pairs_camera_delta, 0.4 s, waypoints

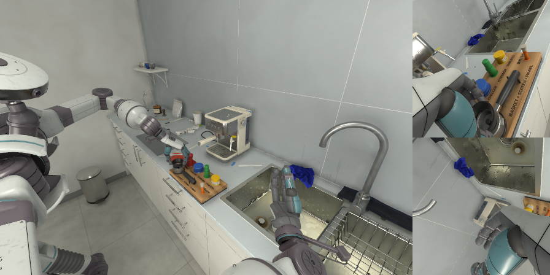R 239 111 577, 6 -95 31, 7 31 95, 36, tips 21 30 153, 34 86 155, 9 86 155. L -164 137 1069, 5 89 46, -100 8 -4, 56, tips 22 -19 153, 34 -95 155, 9 -95 154. Base. Camera 696, -5 -89 -45

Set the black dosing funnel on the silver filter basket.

R: position x=+0 y=+0 z=+1 thumb thumb_x=+0 thumb_y=+0 thumb_z=+0 middle middle_x=+0 middle_y=+0 middle_z=+0 | L: position x=+1 y=+14 z=+7 rotation rx=-0.2 ry=+0.1 rz=-0.1 grip=-15 thumb thumb_x=+1 thumb_y=-19 thumb_z=-2 index index_x=-1 index_y=+9 index_z=-1 middle middle_x=+0 middle_y=+9 middle_z=-2 | base forward=+0 left=+0 turn_left=+0.0
